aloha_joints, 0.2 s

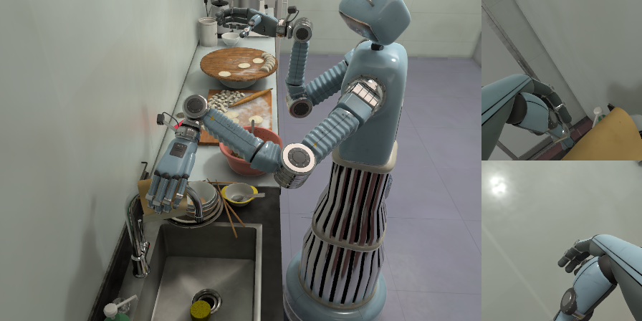R joints 52 -10 -6 137 -15 -92 76, 517 1 1360, 53 82 -19, 84 -50 19, 108, tips 16 23 126, 25 155 127, 7 155 127, -11 156 122, -28 156 103. L joints 32 74 -6 87 18 -110 88, 453 647 1134, 14 12 -98, 13 -99 -10, 28, tips 16 -67 126, 25 -112 127, 6 -112 127, -11 -112 122, -28 -115 106. Torso joints 447. Camera 1 1304 1841, 28 -75 -60, -94 -35 0
[0.566, 1.298, -0.102, 1.522, 0.312, -1.911, 1.538, 0.26, 0.016, -0.067, 0.126, 0.025, -0.112, 0.127, 0.006, -0.112, 0.127, -0.011, -0.112, 0.122, -0.028, -0.115, 0.106, 0.908, -0.182, -0.105, 2.390, -0.267, -1.610, 1.329, 1.00, 0.016, 0.023, 0.126, 0.025, 0.155, 0.127, 0.007, 0.155, 0.127, -0.011, 0.156, 0.122, -0.028, 0.156, 0.103, 0.447]

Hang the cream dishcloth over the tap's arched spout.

[0.577, 1.306, -0.099, 1.514, 0.315, -1.912, 1.525, 0.25, 0.016, -0.067, 0.126, 0.025, -0.112, 0.127, 0.006, -0.112, 0.127, -0.011, -0.111, 0.123, -0.027, -0.115, 0.106, 0.908, -0.182, -0.104, 2.390, -0.267, -1.611, 1.329, 1.00, 0.016, 0.023, 0.126, 0.025, 0.155, 0.127, 0.007, 0.155, 0.127, -0.011, 0.156, 0.122, -0.028, 0.156, 0.103, 0.447]
